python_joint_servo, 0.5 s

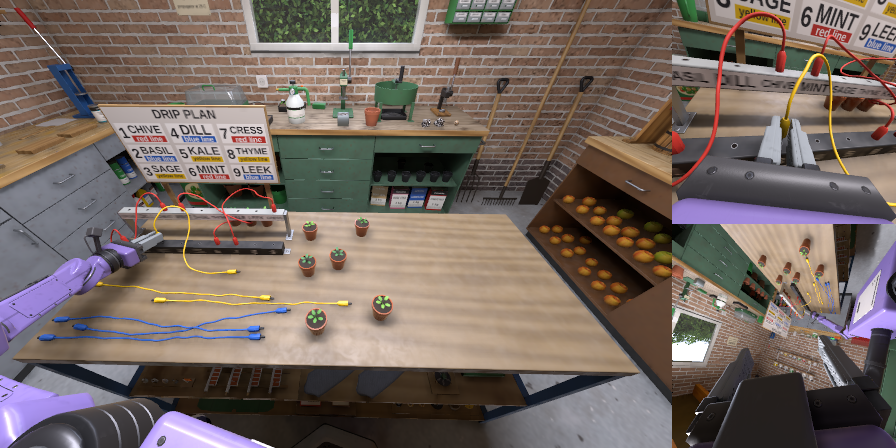R joints 153 83 94 88 98 131 -97, 310 -367 561, 37 78 -51, -89 14 -44, 94. L joints 108 98 43 63 33 -42 77, 481 740 73, 97 -1 -26, 0 -100 1, 14. Torso joints 704. Base. Head 15 42. Camera 131 22 606, 72 19 -67, 26 -97 0
right.servo_j([2.665, 1.444, 1.637, 1.536, 1.706, 2.288, -1.697])
right.gripper.move(0.094)
left.servo_j([1.890, 1.713, 0.754, 1.097, 0.580, -0.741, 1.342])
left.gripper.move(0.014)
torso.move(0.704)
base.move(0.000, 0.000, 0.000)
head.move(0.263, 0.734)

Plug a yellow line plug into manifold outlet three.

left.servo_j([1.889, 1.714, 0.755, 1.097, 0.579, -0.741, 1.343])
left.gripper.move(0.000)
